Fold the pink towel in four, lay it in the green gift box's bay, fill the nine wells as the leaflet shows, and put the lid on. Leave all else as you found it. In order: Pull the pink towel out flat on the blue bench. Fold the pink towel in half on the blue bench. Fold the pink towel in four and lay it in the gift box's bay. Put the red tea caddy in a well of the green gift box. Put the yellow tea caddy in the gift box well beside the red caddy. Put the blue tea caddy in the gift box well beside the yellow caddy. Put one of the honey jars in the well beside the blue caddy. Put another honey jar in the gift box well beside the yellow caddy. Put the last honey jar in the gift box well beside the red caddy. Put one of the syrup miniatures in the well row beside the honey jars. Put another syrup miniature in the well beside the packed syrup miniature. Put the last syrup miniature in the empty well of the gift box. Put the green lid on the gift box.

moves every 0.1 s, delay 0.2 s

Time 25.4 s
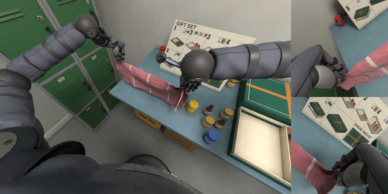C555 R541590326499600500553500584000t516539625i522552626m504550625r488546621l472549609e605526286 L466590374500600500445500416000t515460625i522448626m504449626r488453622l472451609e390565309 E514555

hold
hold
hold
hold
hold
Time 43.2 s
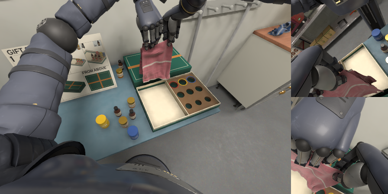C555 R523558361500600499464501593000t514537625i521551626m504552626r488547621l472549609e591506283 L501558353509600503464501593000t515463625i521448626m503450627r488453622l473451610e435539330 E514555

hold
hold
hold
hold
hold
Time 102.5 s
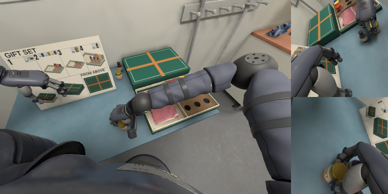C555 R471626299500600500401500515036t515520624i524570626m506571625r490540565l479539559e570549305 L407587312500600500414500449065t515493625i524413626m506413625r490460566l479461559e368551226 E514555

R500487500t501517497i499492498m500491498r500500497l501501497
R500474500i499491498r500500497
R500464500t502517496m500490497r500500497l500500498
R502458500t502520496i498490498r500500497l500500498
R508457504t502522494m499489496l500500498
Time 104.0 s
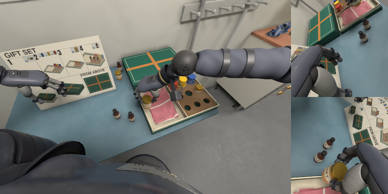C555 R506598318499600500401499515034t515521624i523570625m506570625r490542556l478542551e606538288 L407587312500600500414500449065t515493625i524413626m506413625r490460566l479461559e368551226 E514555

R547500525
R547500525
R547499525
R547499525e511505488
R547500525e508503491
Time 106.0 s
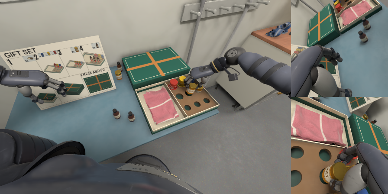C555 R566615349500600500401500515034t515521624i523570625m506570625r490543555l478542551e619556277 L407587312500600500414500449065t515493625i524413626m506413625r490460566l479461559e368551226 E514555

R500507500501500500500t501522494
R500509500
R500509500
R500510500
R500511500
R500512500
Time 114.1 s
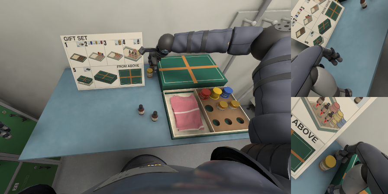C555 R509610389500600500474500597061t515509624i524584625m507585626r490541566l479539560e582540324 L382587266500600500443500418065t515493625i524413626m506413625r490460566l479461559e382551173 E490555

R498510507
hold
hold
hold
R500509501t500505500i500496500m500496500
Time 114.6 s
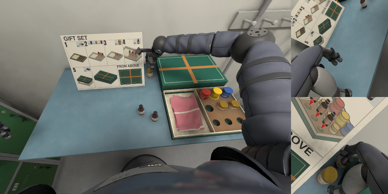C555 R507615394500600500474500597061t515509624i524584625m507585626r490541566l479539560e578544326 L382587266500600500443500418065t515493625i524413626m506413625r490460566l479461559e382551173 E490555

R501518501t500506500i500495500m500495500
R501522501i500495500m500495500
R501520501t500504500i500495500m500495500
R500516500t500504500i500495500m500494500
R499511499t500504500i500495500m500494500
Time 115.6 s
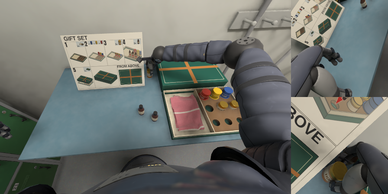C555 R507626394500600500474500597038t515519624i524572626m507571626r490541566l479539560e576550327 L382587266500600500443500418065t515493625i524413626m506413625r490460566l479461559e382551173 E490555

Rt501516497i499494498m499494497r500500497l500500497
R500500500t501521496i499492498m499494497l501500497
Rt501515497i500494499m500494498r500500497l501500497
R500498500t501515497i499492499m500493498r500500497l501501497
R500487500t501515497m500492498
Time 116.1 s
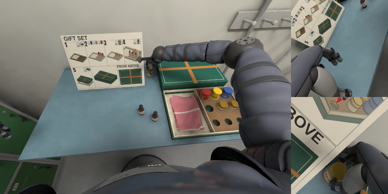C555 R507626394500600500474500597035t515520624i524571625m506570625r490540563l479539557e576550327 L382587266500600500443500418065t515493625i524413626m506413625r490460566l479461559e382551173 E490555

R500474500t501516497i499491498r500500497l500500498
R502463498500499500500l500500498
R505458495t501518496i499490498m500491497r500501497l500500498e511476495
R515461487500498500500t501520495m500490496l500501498e522475490
R524469478500497500500t501522495i499489498r500501498
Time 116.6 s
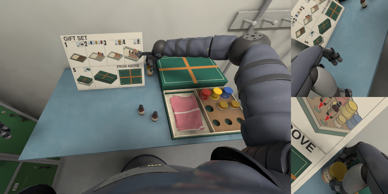C555 R508614394500600500473500596035t515520624i524570625m506570625r490540559l479540553e580542325 L382587266500600500443500418065t515493625i524413626m506413625r490460566l479461559e382551173 E490555

R534482471499496500500r499501498l500501499
R539493467499495500500i498489497l500501499
R541499465500495500500r499501499
R541501465500495500500e545500467
R541500465499495500500
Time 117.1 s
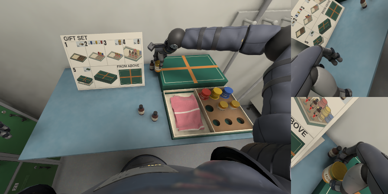C555 R526603378500600501466499594034t515520624i524570625m506569625r490542556l478541551e602537313 L382587266500600500443500418065t515493625i524413626m506413625r490460566l479461559e382551173 E490555

R540500464499495500500
R540500464499495500500
R541500465499495500500
R541500465499495500500
R540500465500495499500
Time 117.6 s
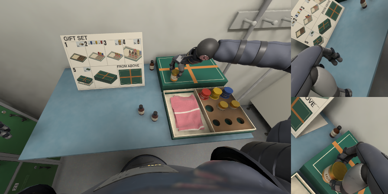C555 R546603360500600500458499591034t515520624i523570625m506569625r490542556l478541551e625542290 L382587266500600500443500418065t515493625i524413626m506413625r490460566l479461559e382551173 E490555

R540500465500495499500
R540500465499495500500
R540500465499495500500
R540500465499495500500e506526440
R540501466499495500500
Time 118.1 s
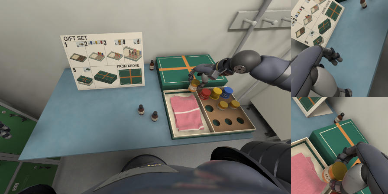C555 R568603341500600500450500586034t515520624i523570625m506569625r490542556l478541551e636553258 L382587266500600500443500418065t515493625i524413626m506413625r490460566l479461559e382551173 E490555

R537504468500495500500
R529515474500496500500
R519525483499497499500
R509527493e498504489
R503523499
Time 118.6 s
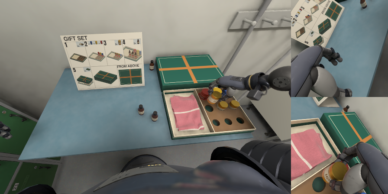C555 R588609324500600500442500582034t515520624i523570625m506569625r490542556l478541551e635563233 L382587267500600500443500418065t515493625i524413626m506413625r490460566l479461559e382551173 E490555

R501513501
R500503500500500500500
hold
hold
R500500500
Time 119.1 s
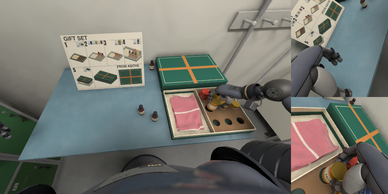C555 R589616323500600500442500581034t515520624i523570625m506569625r490542556l478541551e635563232 L382587266500600500443500418065t515493625i524413626m506413625r490460566l479461559e382551173 E490555

R500500500
R500502500500500501500
R500505500501500502500
R500508500
R500508501
R500509501
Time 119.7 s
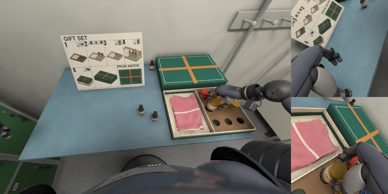C555 R589617324498600501442498581034t515520624i523570625m506569625r490542556l478541551e635563232 L382587266500600500443500418065t515493625i524413626m506413625r490460566l479461559e382551173 E490555

R500512500
R500513499
R500512500e500503501
R500509500
hold
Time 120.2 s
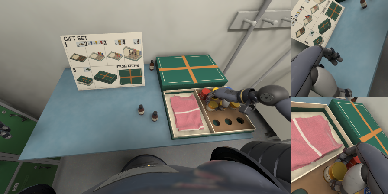C555 R589624324498600501442499581034t515520624i523570625m506569625r490542556l478541551e635563233 L382587266500600500443500418065t515493625i524413626m506413625r490460566l479461559e382551173 E490555

hold
Rt501517496i499492498m500493498
R500499500t500506499i500497499m500498499
R500498500t500499500i500501500m500501500
R500495500t500498500i500502500m500502500
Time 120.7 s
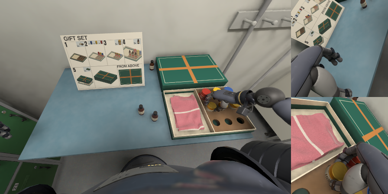C555 R589625324498600501442499581035t515520624i524571625m506570625r490542556l478541551e635563233 L382587266500600500443500418065t515493625i524413626m506413625r490460566l479461559e382551173 E490555

R500485500t500497500i500503500m500503500
R498474500t500496500i500504500m500504500
R490467501500496500500t500493500i500508500m500508500r500500503l500499501
R481466503500491500500t500496500i500506500r500499504l501498505e502499515
R470478505500487500500t500499500r500498507l500499504
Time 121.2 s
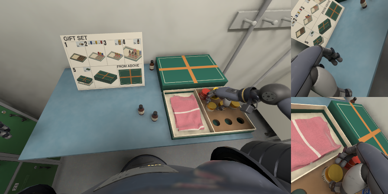C555 R588617324498600501441498581044t515515624i524575625m506574625r490542556l478541551e635562233 L382587266500600500443500418065t515493625i524413626m506413625r490460566l479461559e382551173 E490555

R462492506500483500500m500502500l500499503
R459499507499482500500r500500503l500500502
R458500507500482500500r500500502
R458500506500481500500r500500502l501500502
R459500505500481500500
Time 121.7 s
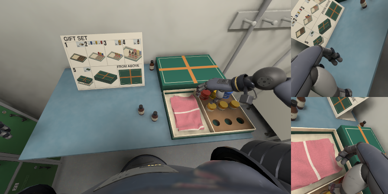C555 R567609327499600500419499558052t515513624i524580625m506580625r490541564l478540557e637556252 L382587266500600500443500418065t515493625i524413626m506413625r490460566l479461559e382551173 E490555

R459500504500482500500r500500502l501500502
R459500503500482501500
R459500500500482501500e483482545
R460500497500482500500l500500501
R460499494501482500500
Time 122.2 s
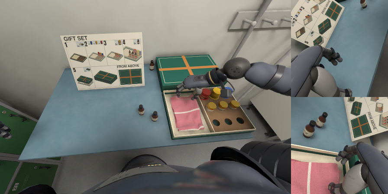C555 R546609329499600499404499529052t515513624i524580625m506580625r490540566l479539559e631546279 L382587266500600500443500418065t515493625i524413626m506413625r490460566l479461559e382551173 E490555

R460500489501481500500
R461500481500481500500
R462500473500482500500
R463501468500482500500e474491530
R467503468500484500500e473492528
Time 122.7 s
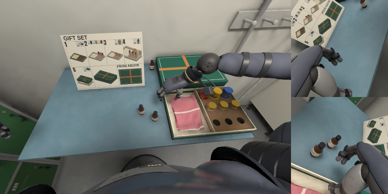C555 R524609322500600500400500494052t515513624i524580625m506580625r490540566l478539560e618539299 L382587266500600500443500418065t515493625i524413626m506413625r490460566l479461559e382551173 E490555

R478511478500489500500e479499521
R490517490500495501500e490505511
R498513497
hold
hold
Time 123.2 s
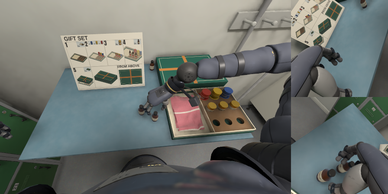C555 R512615310500600500404500473052t515513624i524580625m506580625r490540566l478539560e608539309 L382587266500600500443500418065t515493625i524413626m506413625r490460566l479461559e382551173 E490555

hold
R500509500t500504500i500496500m500496500
R501519500t500505500i500495500m500495500
R501523500t500505500i500495500m500495500
R500521500t500504500i500495500m500495500
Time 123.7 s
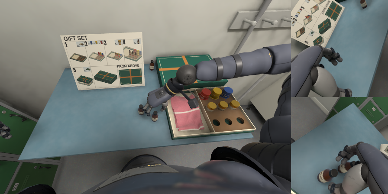C555 R512617310500600500404500474048t515515624i524578625m506578625r490540566l478539560e608541310 L382587266500600500443500418065t515493625i524413626m506413625r490460566l479461559e382551173 E490555

R500517500t500504500i500495500m500495500
R500512500t500504500i500495500m500495500
R500506500t500504500i500495500m500495500
Rt500504500i500495500m500495500
Rt500505500i500495500m500495500
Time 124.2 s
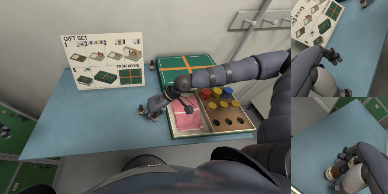C555 R512627310500600500404500474033t515522624i524569625m506570625r490540566l478539560e606545312 L382587266500600500443500418065t515493625i524413626m506413625r490460566l479461559e382551173 E490555

Rt500500499i500499500m500495500
Rt500505499i499498499m500498499r500500499
Rt501514497i499494498m500495498r500500497l501500498
Rt502522494i499491497m500493496
R500500500t502522494i499490497m500491496r500500497l501500497
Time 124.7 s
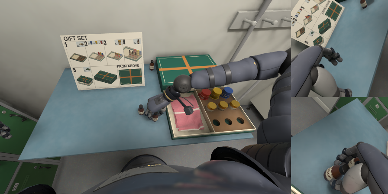C555 R512627310500600500404500474028t515524624i523566625m506566625r490540565l479539559e606545312 L382587266500600500443500418065t515493625i524413626m506413625r490460566l479461559e382551173 E490555

R500498500i499489497m499490496r500500497
R500487500r500500497l501500498e502490498
R501475500i498489497r500500497l500500498
R504465502500501500500r500500497l500500498
R510461505500502500500
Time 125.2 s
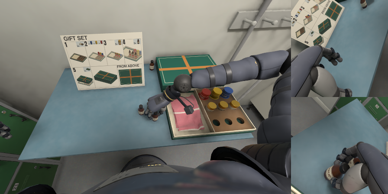C555 R512623310500600500404500474026t515525624i524566625m506566625r490540562l479540556e607542310 L382587266500600500443500418065t515493625i524413626m506413625r490460566l479461559e382551173 E490555

R523468512500505500500t501521494r500501497l500501498
R536480517500509500500e530499466
R545491520500511500500
R548497520499511500500r500501498l500501498
R550500515499511499500
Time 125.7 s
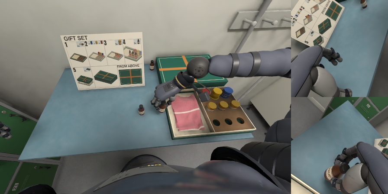C555 R527607318499600501401500486026t515525624i524566625m506566625r490541558l478541553e622540294 L382587266500600500443500418065t515493625i524413626m506413625r490460566l479461559e382551173 E490555

R551500508500512499500
R552500502500512499500r500502499
R553500498500512499500
R553500495500512500500
R552500492500512500500e507523445
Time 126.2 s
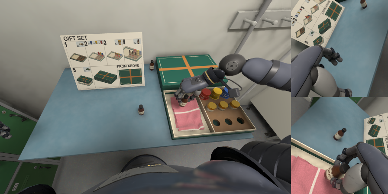C555 R553607322500600500400500506026t515525624i524566625m506566625r490542556l478541551e635550267 L382587266500600500443500418065t515493625i524413626m506413625r490460566l479461559e382551173 E490555

R551500490500511499500e503523447
R551500488500511499500e498521451
R551500487500511499500e495518455
R551500487500511499500e493515460
R551500487499512499500e492512465
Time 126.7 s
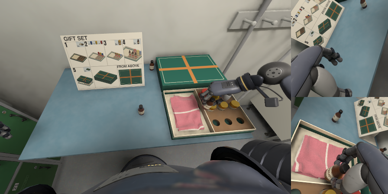C555 R584608316499600501405499530026t515525624i524566625m506566625r490543556l478541551e636562238 L382587266500600500443500418065t515493625i524413626m506413625r490460566l479461559e382551173 E490555

R551499487499512499500e491511470
R551499487500511499500
R550501488500511500500
R545507489500510500500
R537514491500508499500
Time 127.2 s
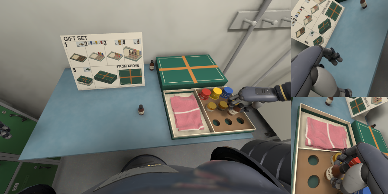C555 R609608309500600500412499548026t515525624i524566625m506566625r490543556l478541551e631568221 L382587266500600500443500418065t515493625i524413626m506413625r490460566l479461559e382551173 E490555

R522519494e497504495
R508520498499502499500e498506499
R501512500
hold
R499500500
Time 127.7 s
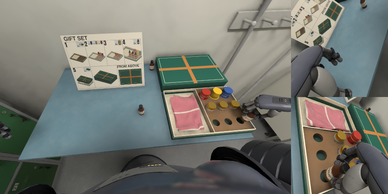C555 R623616305500600500418500557026t515525624i524566625m506566625r490543556l478541551e629570218 L382587266500600500443500418065t515493625i524413626m506413625r490460566l479461559e382551173 E490555

hold
hold
hold
R500503500
R500507500501500501500
R500509500
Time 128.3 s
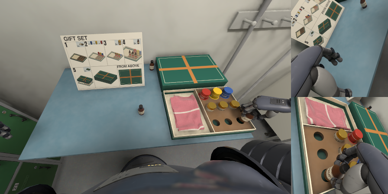C555 R623617305500600500418500557026t515525624i524566625m506566625r490543556l478541551e629570218 L382587266500600500443500418065t515493625i524413626m506413625r490460566l479461559e382551173 E490555

R500509500
R500510500
R500512500
R500513500
R500511500
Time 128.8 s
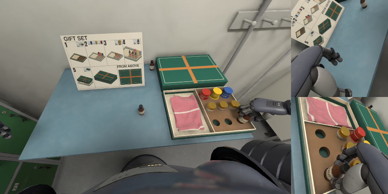C555 R623622305499600501418499557026t515525624i524566625m506566625r490543556l478541551e629571218 L382587266500600500443500418065t515493625i524413626m506413625r490460566l479461559e382551173 E490555

R500506500
Rt500521494
hold
hold
Rt501511498i499495499m500495499
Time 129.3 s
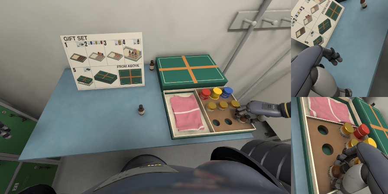C555 R623626306499600501418499557026t514525624i524566625m506566625r490543556l478541551e629571218 L382587266500600500443500418065t515493625i524413626m506413625r490460566l479461559e382551173 E490555

R500499500t501500500i500501500m500499500
R500497500t501498500i500502500m500501500
R499495500t500498500i500503500m500503500
R499486500t500497500i500503500m500504500
R499475501t500493500i500508500m500509500r500499502l500499501
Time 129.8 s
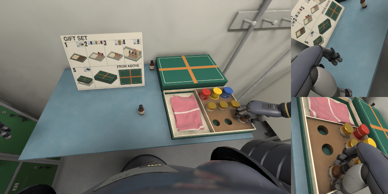C555 R623625306499600501418499557031t515522624i524568625m506568625r490543556l478541551e629571218 L382587266500600500443500418065t515493625i524413626m506413625r490460566l479461559e382551173 E490555

R494467505t500491500i500510500m500511500r500496503l501497503e503495504
R488465512500501500500i500509500r500498506l501498505e505495510
R477475523500502500500r500499504e508493518
R468489531499503500500m501501500r500500503l500500502e510492526
R464497536500503500500r499501504l500501503e510492530
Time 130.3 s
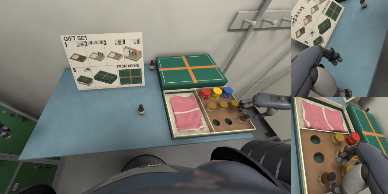C555 R617609311500600501419499558051t514514624i524580625m506580625r490540561l479539555e631567222 L382587267500600500443500418065t515493625i524413626m506413625r490460566l479461559e382551173 E490555

R462499537500503500500e510489533
R462500536500504500500r500500502l500500503e509486536
R462500536500504500500r500500502e507485540
R462500536501503500500
R462500537501503500500r500499501
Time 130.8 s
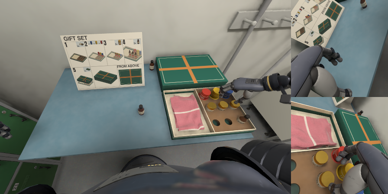C555 R599609329500600500422500563052t514513624i524580625m507580625r490541565l478539559e636561242 L382587266500600500443500418065t515493625i524413626m506413625r490460566l479461559e382551173 E490555

R462500537501504500500
R462500537501504501500l501500500
R463500537501504501500
R463501536500504500500
R463501536500503500500
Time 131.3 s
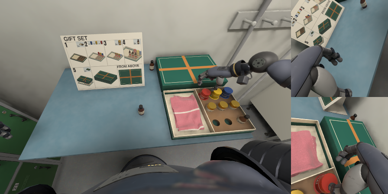C555 R577609349499600500427500568052t514513624i524580625m507580625r490540566l479539559e634550269 L382587266500600500443500418065t515493625i524413626m506413625r490460566l479461559e382551173 E490555

R463500537501503500500
R463499537501504500500e474482546
R462499536501504500500
R462499536501504500500
R462500536500503500500
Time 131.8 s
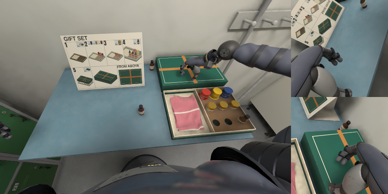C555 R557609369500600500431500573052t514513624i524580625m507580625r490540566l479539559e621540295 L382587266500600500443500418065t515493625i524413626m506413625r490460566l479461559e382551173 E490555

R463500537500503500500
R463500537501504500500
R463500536501504500500e459499531
R463500536501503500500e456500529
R463499536501503500500e454503526
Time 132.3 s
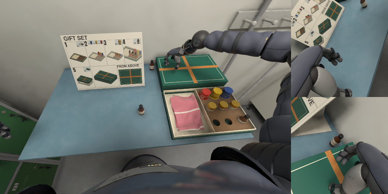C555 R536609389500600499436500577052t514513624i524580625m507580625r490540566l479539559e600538315 L382587266500600500443500418065t515493625i524413626m506413625r490460566l479461559e382551173 E490555

R463500536501504500500
R465503535501504500500
R469506532500503499500
R480512521
R492517509501501500500
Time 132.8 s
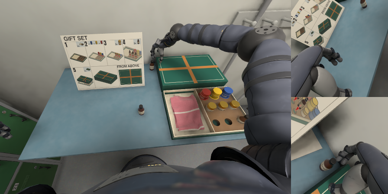C555 R515609409500600500441500581052t514513624i524580625m507580625r490540566l479539559e573545328 L382587266500600500443500418065t515493625i524413626m506413625r490460566l479461559e382551173 E490555

R500512503
hold
R502500500
hold
R500502500t501505500i500496500m500495500
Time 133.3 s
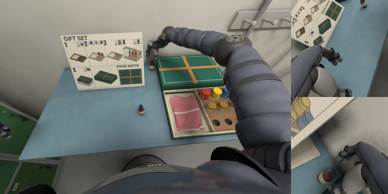C555 R511615413500600500442500582052t514513624i524580625m507580625r490540566l479539559e568549329 L382587266500600500443500418065t515493625i524413626m506413625r490460566l479461559e382551173 E490555

R501509499i500495500
R501518499t500505500i500495500m500495500
R501522500t500504500i500495500m500495500e495510501
R500522500t500504500i500495500m500495500
R500518500t500504500i500495500m500495500
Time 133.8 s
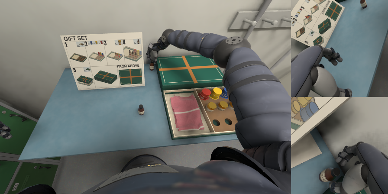C555 R511620413500600500442500582042t515518624i524575625m507575625r490540566l479539559e567552329 L382587266500600500443500418065t515493625i524413626m506413625r490460566l479461559e382551173 E490555

R500512500t500504500i500495500m500495500
R500506500t500504500i500495500m500495500
Rt500504500i500495500m500494500
Rt500499500i500495500m500497500
Rt500505499i500499500m500498499
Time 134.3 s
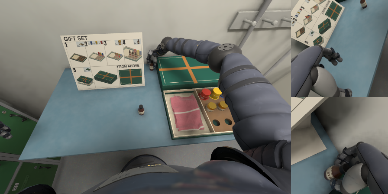C555 R512627413500600500442500582029t515523625i524567625m507567626r490540566l479539559e566556329 L382587266500600500443500418065t515493625i524413626m506413625r490460566l479461559e382551173 E490555

R500498500t501514497i499496499m499495498r500501498l500500498
R500487500t502523494i499493497m499492496r500500497
R501474499t502522494i499491497m499490496r500500497l501500497
R502463498t502522494i499489497m500488496r500500497
R505458494500499500500r500500497l501501498e515474497
